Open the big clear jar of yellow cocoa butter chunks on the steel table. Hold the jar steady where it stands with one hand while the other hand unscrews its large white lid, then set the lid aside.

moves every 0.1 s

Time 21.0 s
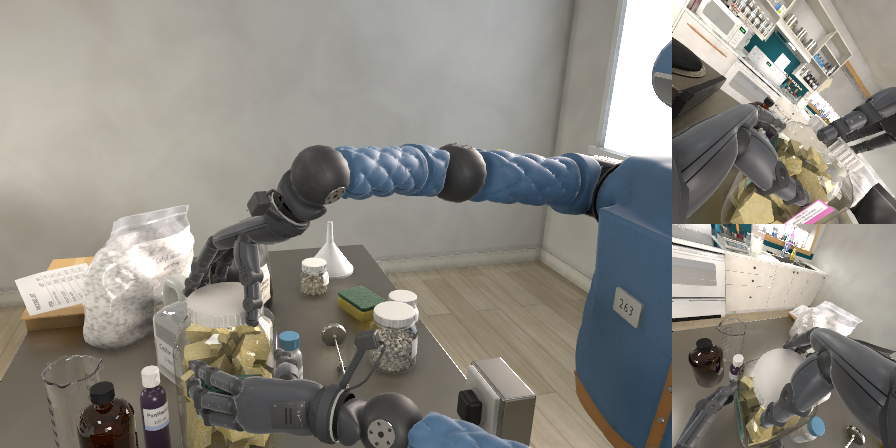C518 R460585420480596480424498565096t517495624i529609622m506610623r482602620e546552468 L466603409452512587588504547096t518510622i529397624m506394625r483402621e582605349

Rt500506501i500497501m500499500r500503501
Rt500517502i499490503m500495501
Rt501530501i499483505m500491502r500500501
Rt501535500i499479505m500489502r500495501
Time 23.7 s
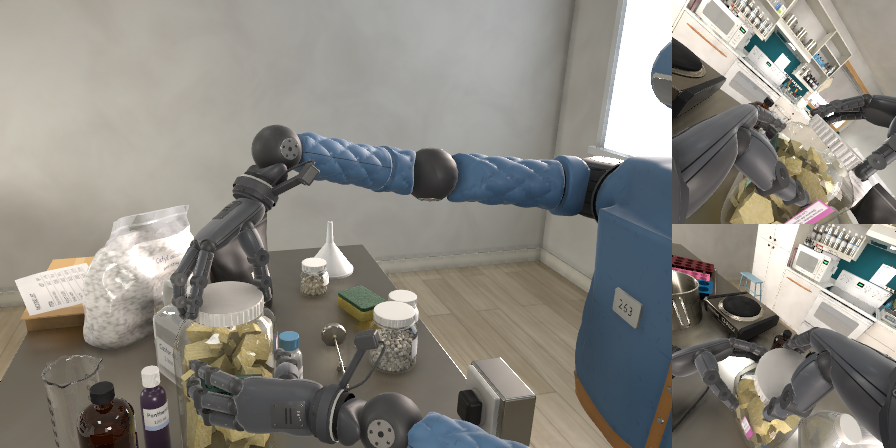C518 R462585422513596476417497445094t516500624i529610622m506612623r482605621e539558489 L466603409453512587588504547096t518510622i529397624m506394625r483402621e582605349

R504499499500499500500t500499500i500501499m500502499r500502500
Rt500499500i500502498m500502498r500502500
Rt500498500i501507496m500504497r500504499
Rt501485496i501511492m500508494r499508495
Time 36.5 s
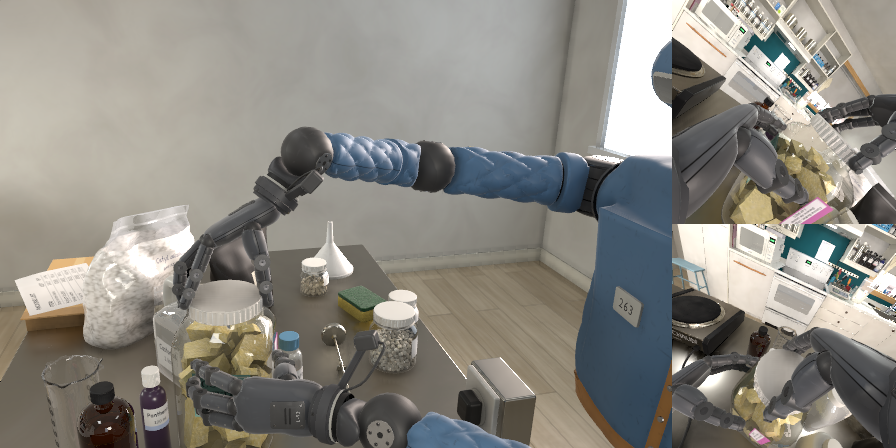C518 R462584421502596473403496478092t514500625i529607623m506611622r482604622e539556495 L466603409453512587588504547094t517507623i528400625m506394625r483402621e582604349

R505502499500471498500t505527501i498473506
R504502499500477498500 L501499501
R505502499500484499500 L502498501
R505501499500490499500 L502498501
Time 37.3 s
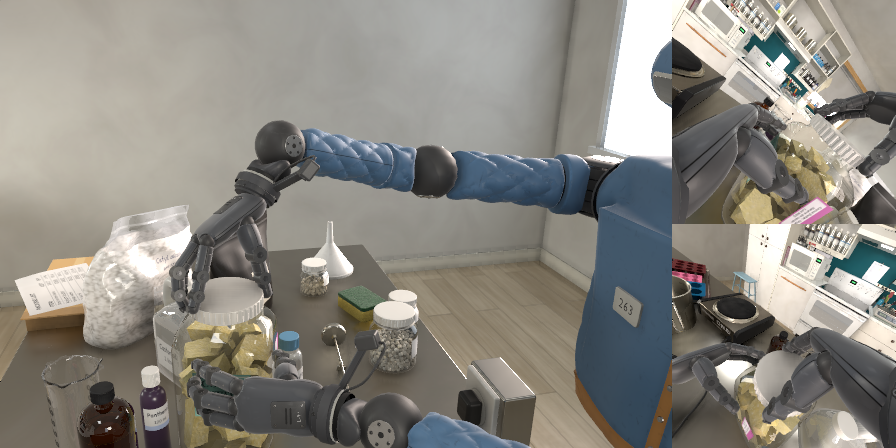C518 R462583422512596475414497449092t515499625i529605624m506609622r482603622e540557490 L466603409453512587588504547094t517507623i528400625m506394625r483402621e582605348

hold
Li499500500
Rt506529501r499496501
hold
R505496498 Lt501497501
R505492498 L501498500t500499500
R505485499 L502498498t500501500i500499500r500499500
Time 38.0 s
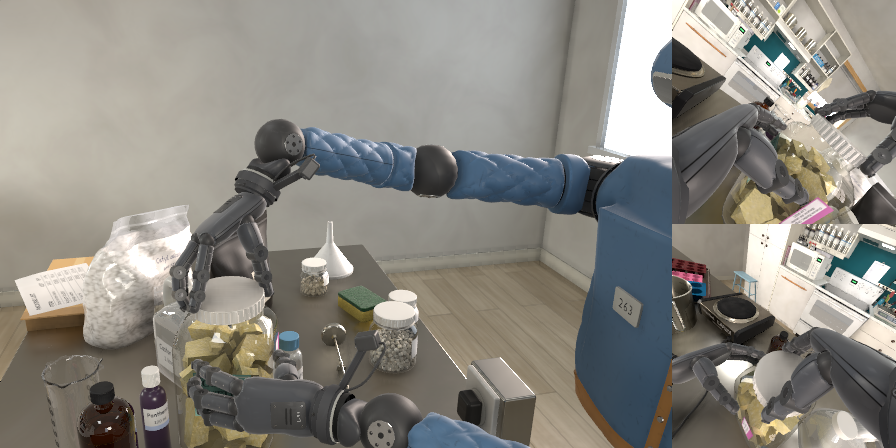C518 R462582422512596475414497449090t517500625i529602625m506610622r482603622e540557489 L466604408453512587588504547094t517508623i529399625m506394625r483402621e582605348

R505478501t504530501i498479503m499489502r499496501 L504498497t500501500i500498500r500498500
R506474508501501501500t498526500i500490500r500494501 L505498496t500502500i500497500r500497500
R509477520501502500500i500498499m500489502r500494502 L505498494t500505499i500496499m500499500r499494500
R511484534500503500500i501503499m500488502r501493502e498498539 L506498493r499494500
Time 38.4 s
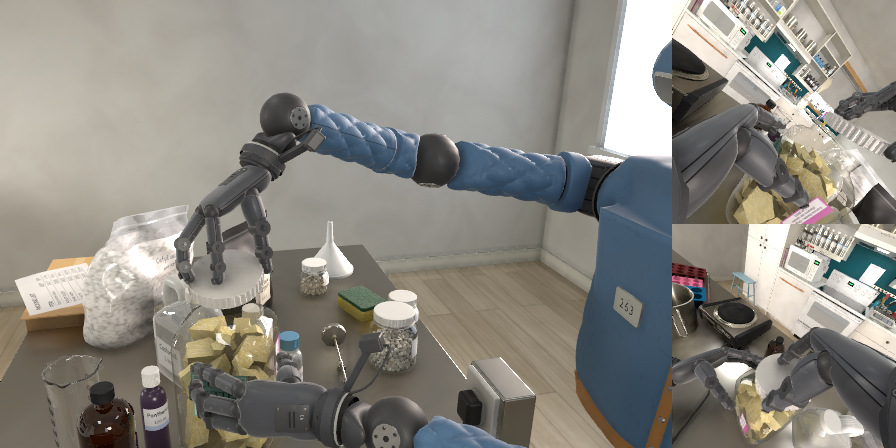C518 R464573426511596475413498450069t520508627i526578629m506609623r482610620e540552493 L468603406452512587588504547096t517511623i529397624m506394625r482398621e583605346

R514491545t499527494i500497496m500479502r500495502e500502553 L507497493r500495500
R515496550t499518496i501502496m500481502e503505552 L507495491
R515498551t499517496m500479501r501491502 L507494491m500499499
R515498550500500500500t500525496i500499498r501493502 L506493491
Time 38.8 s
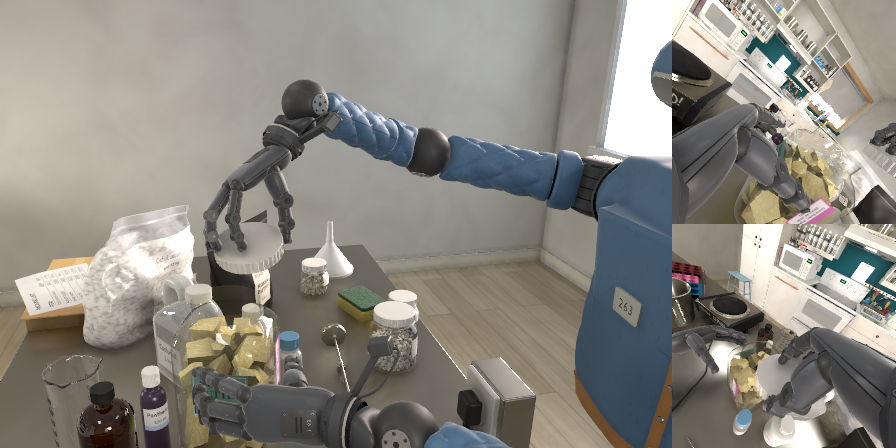C518 R470571446511596475412497452070t519507624i526579625m506608623r482610620e542554517 L470602402452512587588504548096t517514622i529394624m506393625r482393621e585605342

R515500550t500518498m500483501r500495501 L506493492
R514501550t500513499i500501500m500485501r500497501 L506492492
R514502550t499509500i501504500m500486501r500497501 L506491492
R514504550t499507500i501506500m500488501r500498501e518506535 L506491492
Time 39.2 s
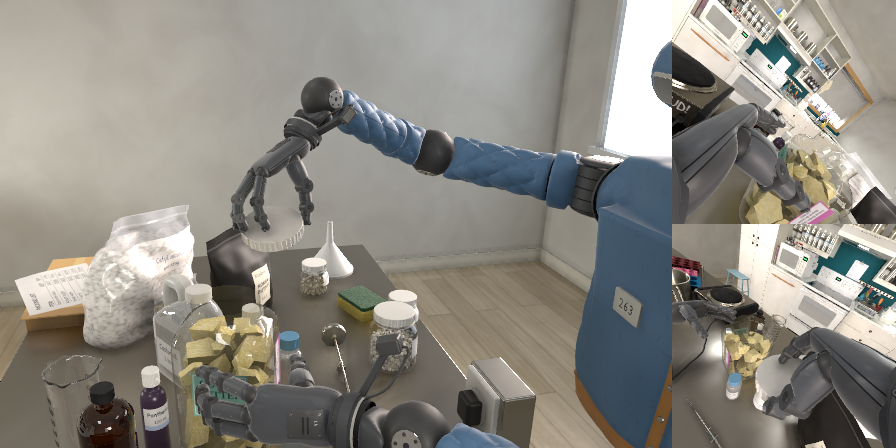C518 R476572469511596475412497452071t519505624i526579625m506607623r482609620e548559537 L472599399452512587588504548096t517513622i529394624m506393624r482393621e587604338

R514506550t500506500i501505500m500489501e519504533 L506491493
R514510548t500506500i500504500m500491501 L506491493
R514517545t500505500i500503500 L505490493
R511526538t499504500 L505490493
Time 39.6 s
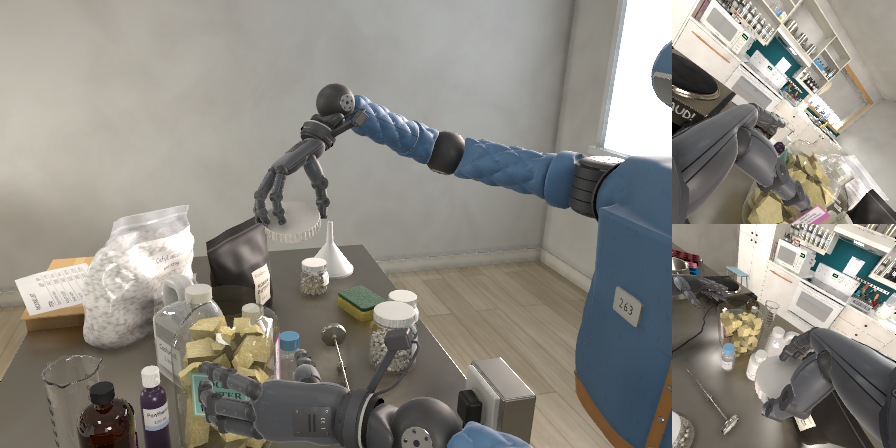C518 R482578490511596474412497452076t519503623i527585625m506605624r482608621e559562552 L474596396452512587588504547096t517513622i529394624m506393624r482393621e588602334

R508536527i500502500 L505490492
R505545514t499504500r500499500 L505490492
R503549505 L506490493
R502550500 L506490493
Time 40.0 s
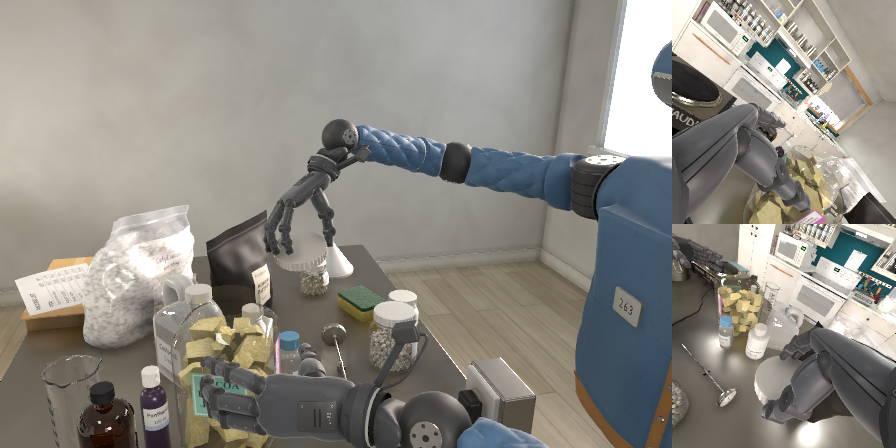C518 R484597499511596474412497452077t518501623i527587625m506604624r482607621e566570559 L475592393452512587588504548096t517513622i529394624m506393624r482393621e590600331

R501550499e504513502 L505490493
R501548499 L505490493
R502545499 L505491494
R502540499 L505492495
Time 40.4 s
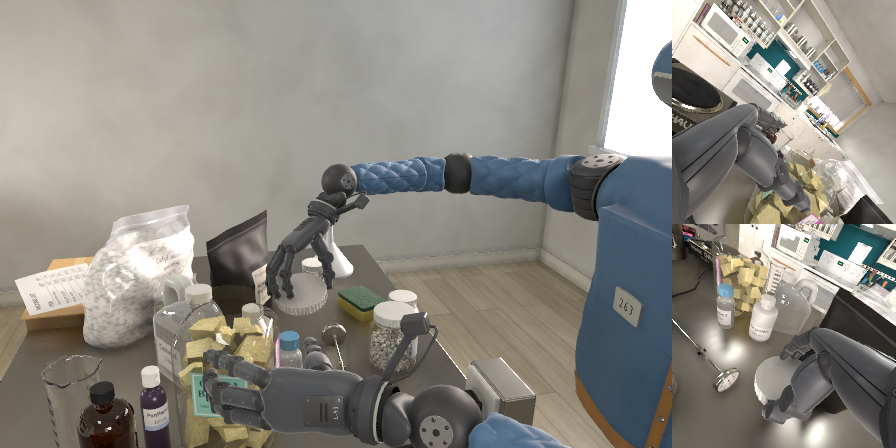C518 R484619499511596474412497452078t518501623i527587625m506604624r482607621e567576560 L477588390452512587588504547096t517513622i529394624m506393624r482393621e591597328

R501532499 L504493495
R501523499t499504500 L504495496
R501515500 L503496498
R501507500 L502497499
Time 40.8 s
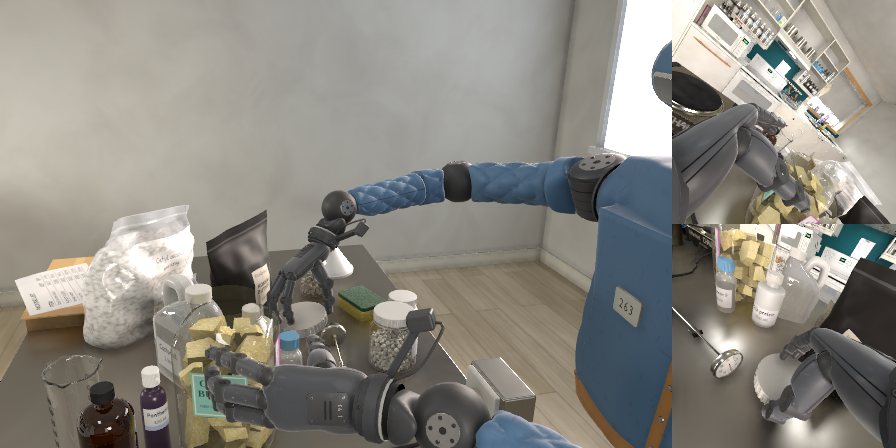C518 R484631498511596474412497452078t518501623i527587625m506604624r482607621e568580559 L478586388452512587588504547096t517513622i529394624m506393624r482393621e591596326

Rr500501500 L502498499
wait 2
Rr500499500
hold
R503502500
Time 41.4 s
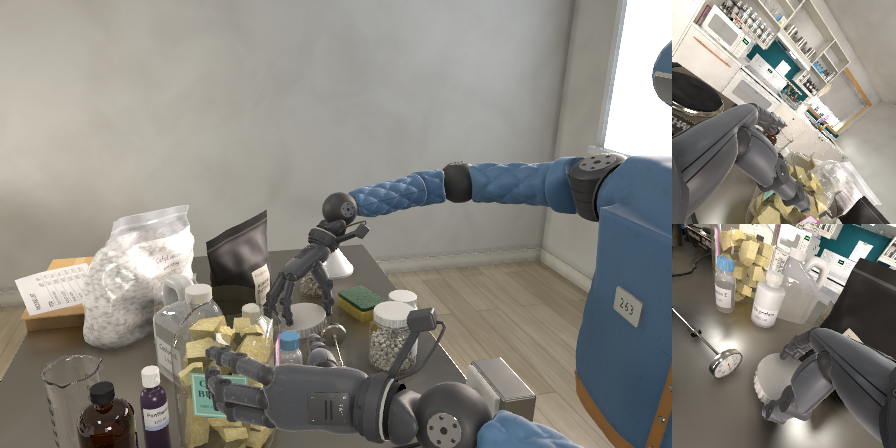C518 R483631498510596474412496452078t517501623i527587625m506604624r482607621e568580559 L478586388452512587588504547096t517513622i529394624m506393624r482393621e591596326

L501499499
L501499498
hold
hold
hold
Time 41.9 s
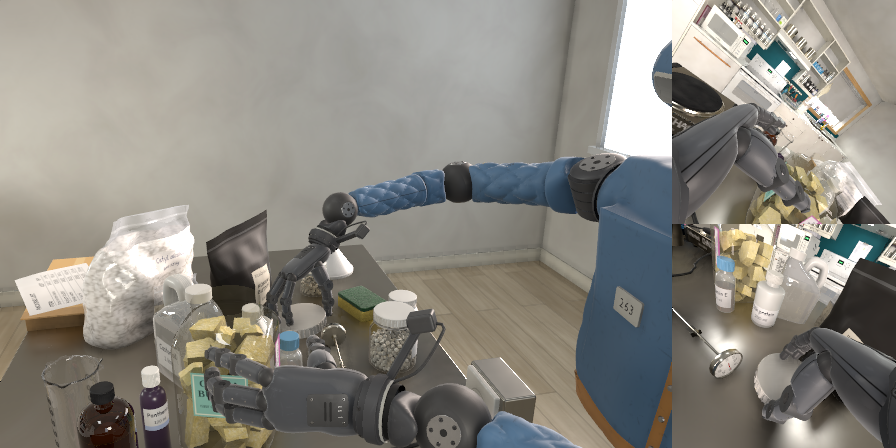C518 R483631498509596474412495452078t517501623i527587625m506605624r482608621e568580559 L478586387452512587588504547096t517513622i529394624m506393624r482393621e592596326

R503503500501500500500
R503504500500500502500
R503504501499500503500
R503504500499500503500
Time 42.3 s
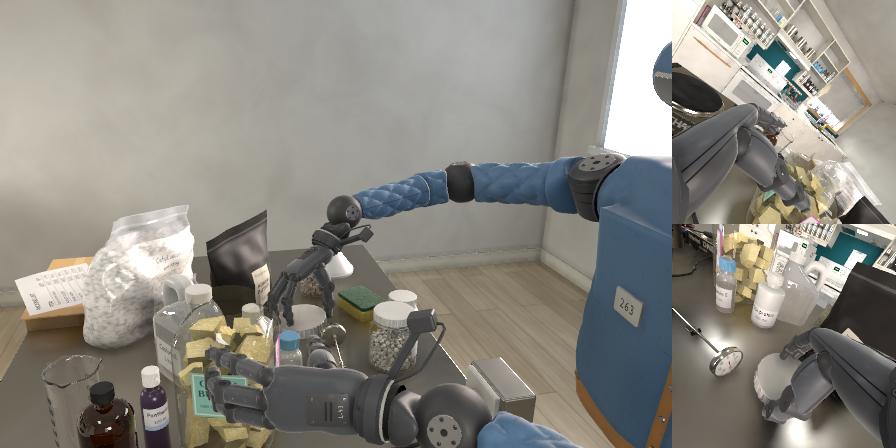C518 R484632498504596472413490452078t517501623i527587625m506604624r482607621e569580561 L478586388452512587588504547096t517513622i529394624m506393624r482393621e592596326

R503504500499500503500
R502503500499500502500
R502502500
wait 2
Rt500502500m500496500
R502500500t500501500m500500501
Rt500499500i500501500m500501500r500501499
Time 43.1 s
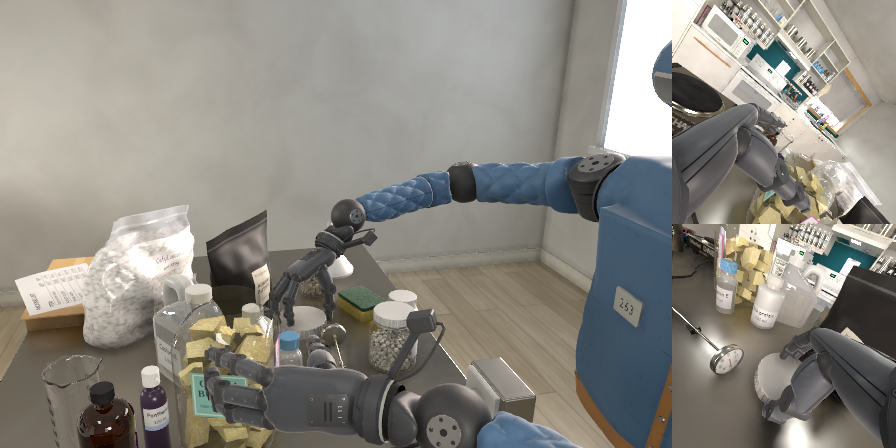C518 R484632499501596470413486452079t517501623i527588625m506605624r482608620e571581562 L478586387452512587588504547096t517513622i529394624m506393624r482393621e592596326

R501499499t500498500i500502500m500502500r500502499
R501498499t500497500i500503500m500503500r500503498
R501496499t500497500i500503500m500504500r500503498
R502492499t500491500i501512500m500508497r499508495
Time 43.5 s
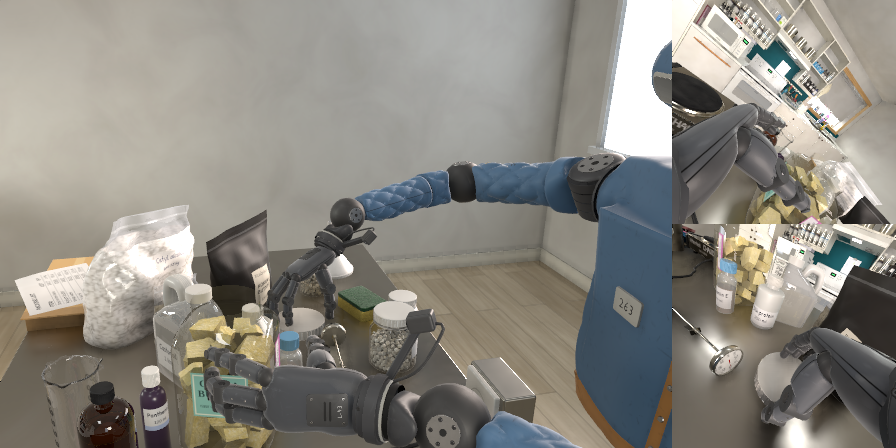C518 R484632498502596471413487452086t517497623i528591625m506609624r482611618e571580562 L477586388452512587588504547096t517513622i529394624m506393624r482393621e592596326

R502487500t500488498i501513499m500512493r499509495
R502480500t500487496i502517496m500512493r499511493
R503472500t500491496m500507495r499508494
R507463501m500501499r499506495
